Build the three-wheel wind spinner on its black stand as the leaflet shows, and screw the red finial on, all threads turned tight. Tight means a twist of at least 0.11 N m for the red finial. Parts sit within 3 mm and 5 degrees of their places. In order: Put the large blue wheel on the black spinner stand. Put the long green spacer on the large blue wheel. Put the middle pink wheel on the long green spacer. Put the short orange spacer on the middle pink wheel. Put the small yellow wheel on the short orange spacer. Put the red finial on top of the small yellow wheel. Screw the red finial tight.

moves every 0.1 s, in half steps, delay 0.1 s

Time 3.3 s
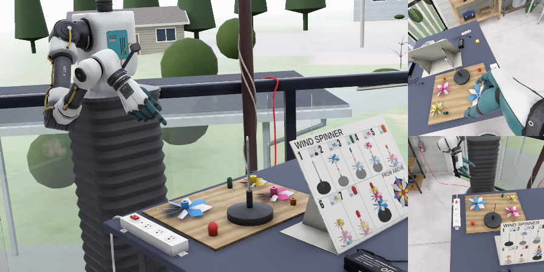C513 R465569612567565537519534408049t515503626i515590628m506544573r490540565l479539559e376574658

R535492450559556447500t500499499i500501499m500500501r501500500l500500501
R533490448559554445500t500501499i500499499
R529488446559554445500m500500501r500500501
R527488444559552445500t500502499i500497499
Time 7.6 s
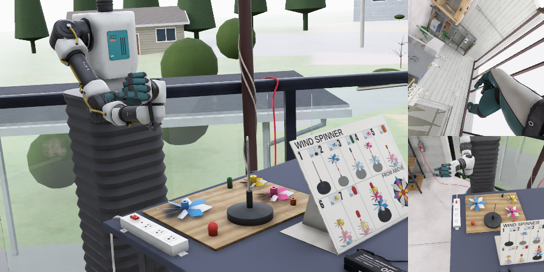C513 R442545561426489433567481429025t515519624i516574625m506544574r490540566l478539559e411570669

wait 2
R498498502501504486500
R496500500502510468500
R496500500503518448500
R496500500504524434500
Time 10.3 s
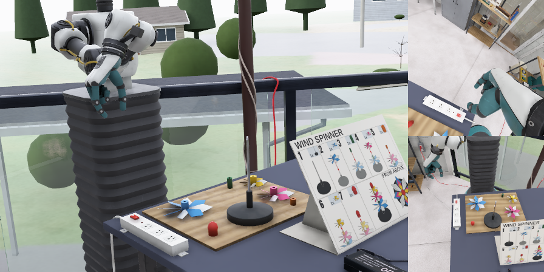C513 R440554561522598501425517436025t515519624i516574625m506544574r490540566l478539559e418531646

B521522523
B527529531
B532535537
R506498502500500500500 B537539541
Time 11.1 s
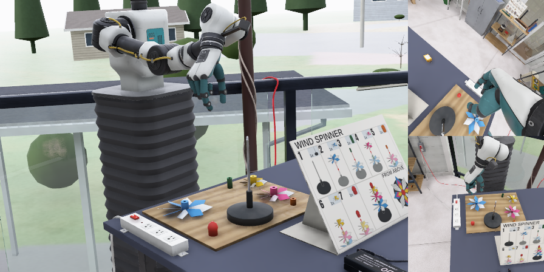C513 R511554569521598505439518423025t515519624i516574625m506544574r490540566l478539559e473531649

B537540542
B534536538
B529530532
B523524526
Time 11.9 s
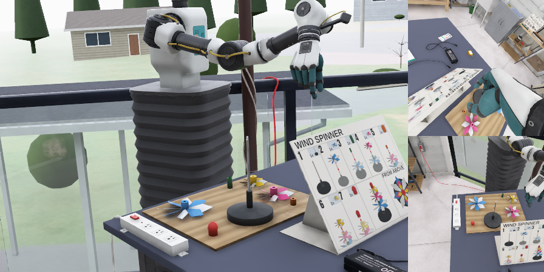C513 R576554591520598509454517413025t515519624i516574625m506544574r490540566l478539559e523532661

hold
hold
hold
hold
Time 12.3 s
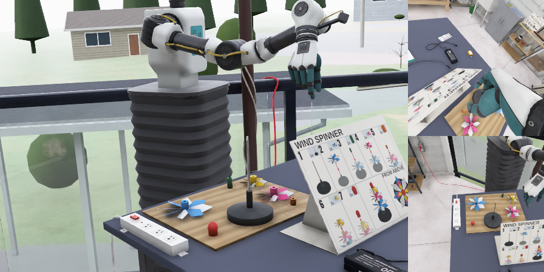C513 R574554590520597509454518413025t515519624i516574625m506544574r490540566l478539559e523531661

hold
hold
hold
hold
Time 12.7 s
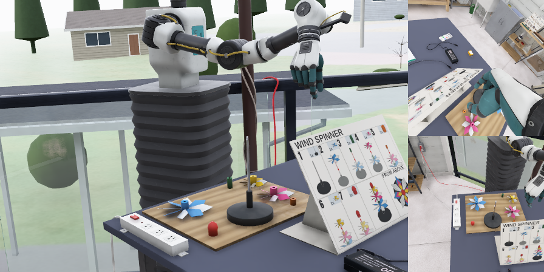C513 R575554591520598509454517413025t515519624i516574625m506544574r490540566l478539559e523531661

hold
R492494504
R482492503498500498500
R460498500494502496500
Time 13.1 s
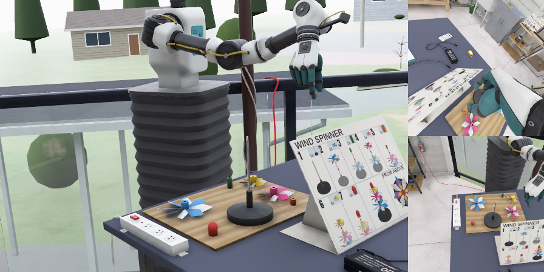C513 R574554590520598509454517413025t515519624i516574625m506544574r490540566l478539559e523531661

R440508497492506494500
R418518497487508491500
R404524495483510489500
R394528500481512487500
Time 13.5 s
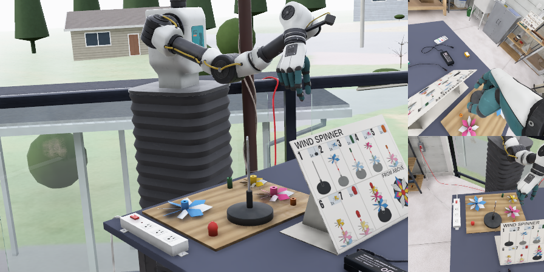C513 R564555589524597503452515414025t515519624i516574625m506544574r490540566l478539559e516545660

R390528506481510487500
R391528514481508487500
R391528522479504487500
R390526530481500487500
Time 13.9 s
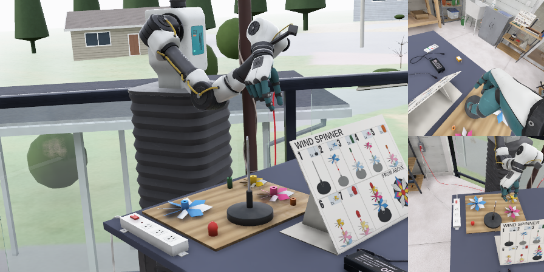C513 R543561589533594489447508416025t515519624i516574625m506544574r490540566l478539559e498566660

R390522534483496489500
R396518534485496491500
R406518531488496493500
R429514524492496494500
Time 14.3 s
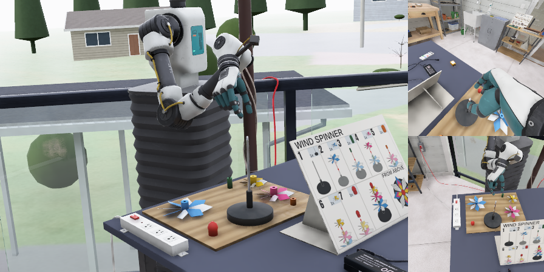C513 R522567594540589478448502414025t515519624i516574625m506544574r490540566l478539559e467579659

R457508516
R482502509
R496498504500500500500
hold
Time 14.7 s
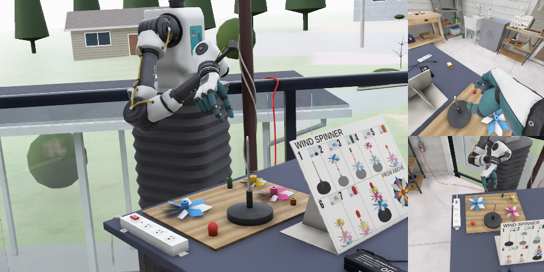C513 R512569597543587475450500414025t515519624i516574625m506544574r490540566l478539559e444576656

R504498502
hold
hold
hold
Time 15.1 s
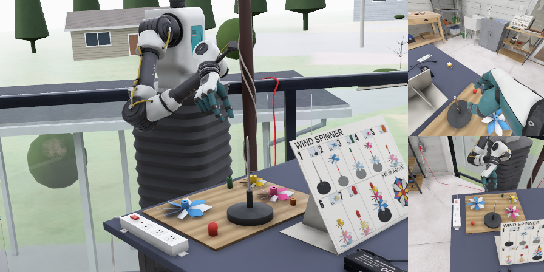C513 R512569597543587475450500414025t515519624i516574625m506544574r490540566l478539559e443576655

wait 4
R504498502
hold
R504498502
hold
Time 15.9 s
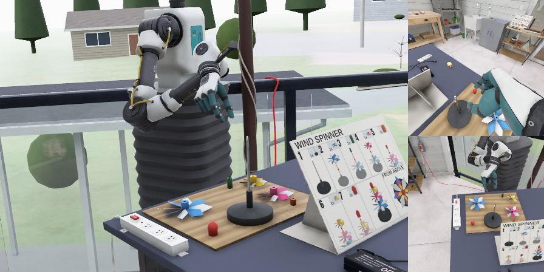C513 R512569597543587475450500414025t515519624i516574625m506544574r490540566l478539559e444576656

hold
R496506506
R489518511498500498500
R475546517498502496500
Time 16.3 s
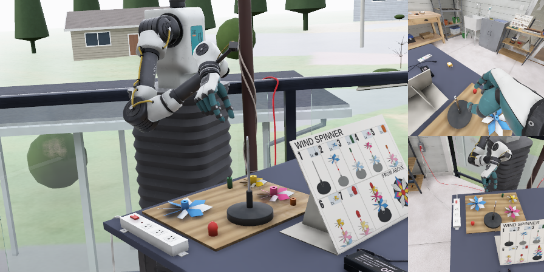C513 R512570597543587475450500414025t515519624i516574625m506544574r490540566l478539559e444576656

R463572524498504494500
R454592529496504492500
R450600531493504490500
R446604531493502490500
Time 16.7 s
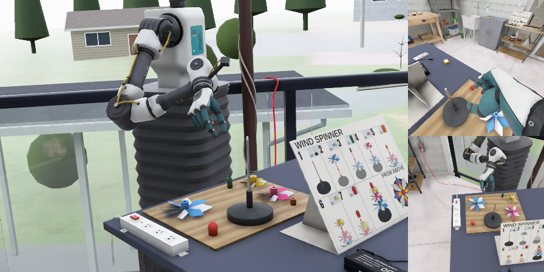C513 R505583600546584472448500415025t515519624i516574625m506544574r490540566l478539559e427574660

R444604529493502490500
R441602525493500490500
R437602522495498490500
R435600518495496490500
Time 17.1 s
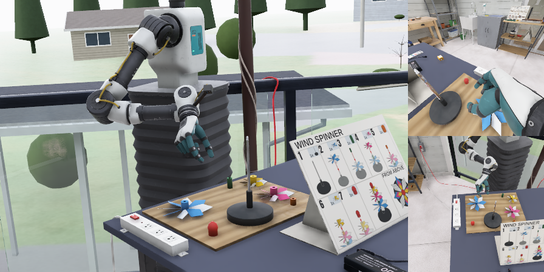C513 R494603605551580467447499415025t515519624i516574625m506544574r490540566l478539559e409570671

R437598516493496490500
R447588513496496492500
R461570510498496494500
R476552501
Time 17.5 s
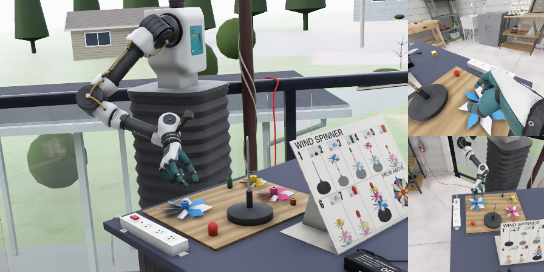C513 R482622608557575466449500414025t515519624i516574625m506544574r490540566l478539559e399566680

R490536495
R500518492
hold
hold
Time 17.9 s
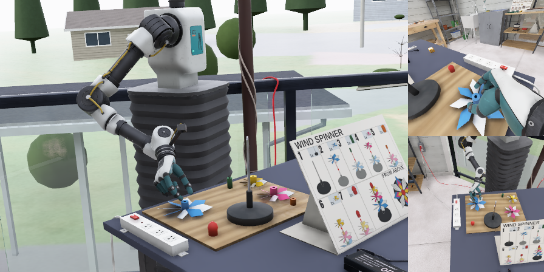C513 R478631608558574466450500414025t515519624i516574625m506544574r490540566l478539559e399567683

hold
hold
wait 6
R498508496t500503500i500498500r500500499
R496518494t500507499i500494499m500500497r500500497l501500498
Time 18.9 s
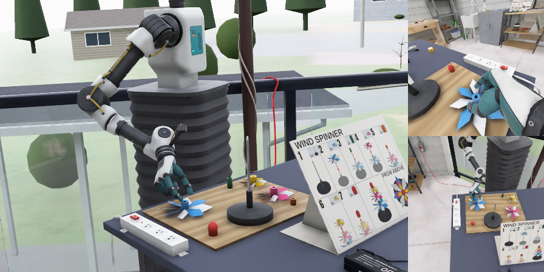C513 R478631607558574466450500414025t515519624i516574625m506544574r490540566l478539559e399567683

R496524496t500501500i499500500m500500499r500500499l501500500
R500524500t500504500i500497500m500500499l501500500
R502518502t500502501i500498501m500500502r500500502l500500501
R502510502r500500501l500500501
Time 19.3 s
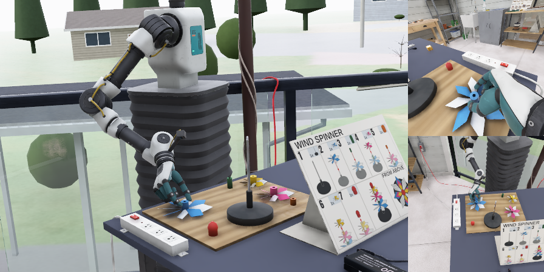C513 R477636607558574466450500414018t515524624i515571625m506543573r490540565l479539559e401570685

Rt500504500i500496500
R502500500t500505500i500495500
Ri500495500
Rt500504500i500495500
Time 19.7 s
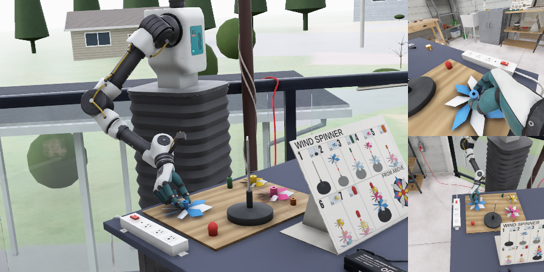C513 R477637607558574466450500414011t515529624i516566626m506543574r490540566l479539560e402571686

Rt499504500i500495500
R502484500t500502499i500497499
R504462500t500507498i501493498m500500498r500501498l500500498
R512436501498502500500t501511496i501489496m500500497r500500497
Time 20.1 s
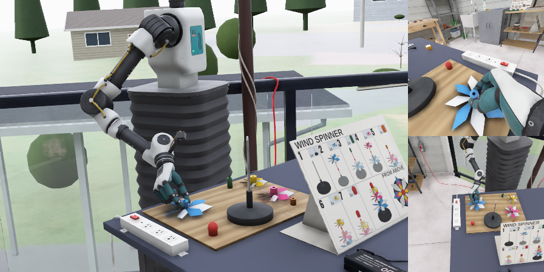C513 R477635607558574466450500414009t515529625i515564626m506544574r490540566l479539560e401570685

R526412505498506498500m500500497r500500497l501500497
R540396506498510498500t501512497i502489497m500500497r500500497
R554390507498512498500m500500497r500500497l501501497
R561386511498512498500m500500497r500500497
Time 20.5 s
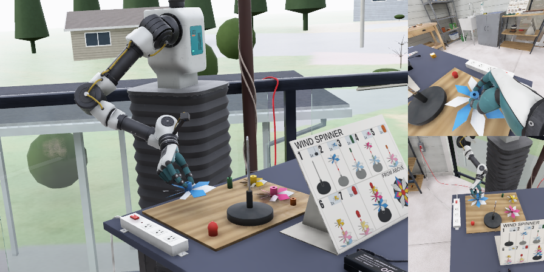C513 R482618607557573463446500416008t515531624i515563625m507544571r490540562l479539556e398564679

R559388513498510496500t501511497m500500497r500500497l500500498
R557386515498508498500m500500497r500500497l500500498
R557386513498506498500
R558388507m500500497r500501498l500501498
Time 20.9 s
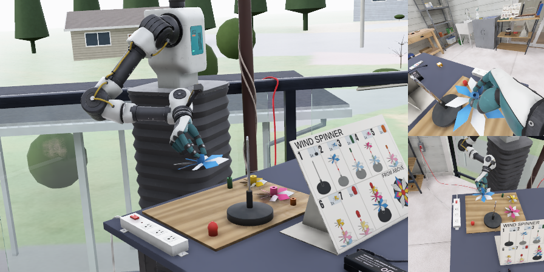C513 R493596609556572459441500420007t515531624i516563625m507544567r490540559l479540553e404568675

R562390499500498500500t502509498i501490497m500500497
R571398484500494502500t501505499i500494498l500501499
R580414465502490504500t501504499i500495499m500501500r499502500l500501500
R589438445502488504500m500500502r499501501l500500501
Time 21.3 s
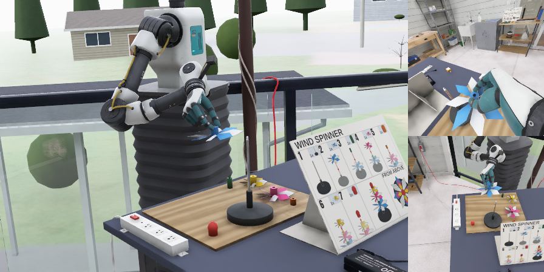C513 R505576608556572460442500419008t515530624i515563625m507544564r491541557l479541552e422578671

R590464429502488504500l500500502
R582486427500490502500t501506498i501494498r500500501
R568500434500492502500t501507498i501493498
R547512453t500508498i501492498m500501499r500500499l501500499
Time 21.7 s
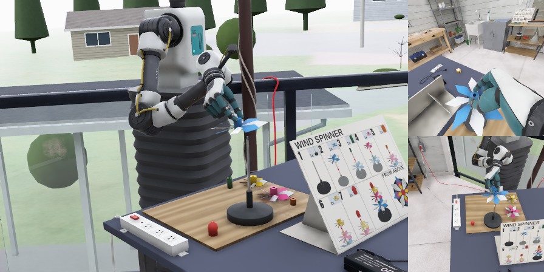C513 R521570595557574466448500414008t516530624i515563625m507544566r490542559l478541553e447582664

R525518477t500509498i501491498r500501498
R508518494t501510498i502489497m500501498l500501498
R500508500t501508498i502490497r500501498
Rt501505499i501494498r500500499
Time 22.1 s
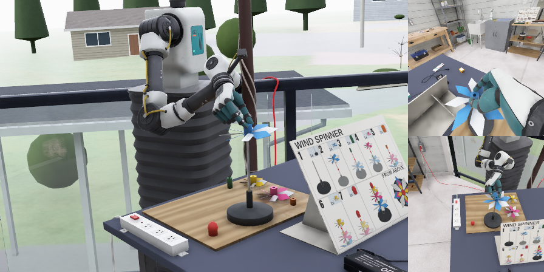C513 R526574590558575466449500414008t515531624i515563626m507545564r490543557l478542552e454582664

Rt500504499i500495499m500499501r500500501l501499501
Rt500505499m500499502r500499502l501499502
hold
Rm500500502r500500501
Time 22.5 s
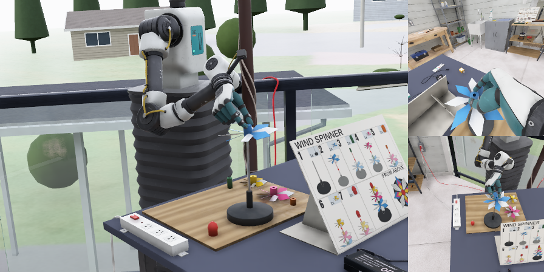C513 R526574590558574466449500414008t516530624i515563626m507544565r490542558l479541553e454583664

R500498504
hold
hold
hold
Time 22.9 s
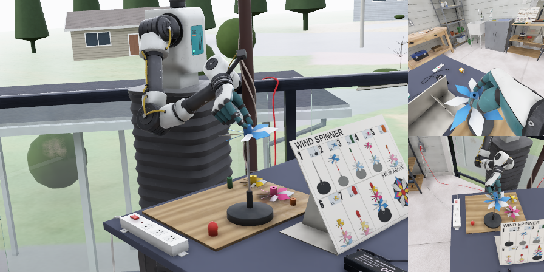C513 R526574590558574466449500414008t516530624i515563626m507544566r490542559l479541553e454583664

R500498502
hold
hold
R500504502
R500512500
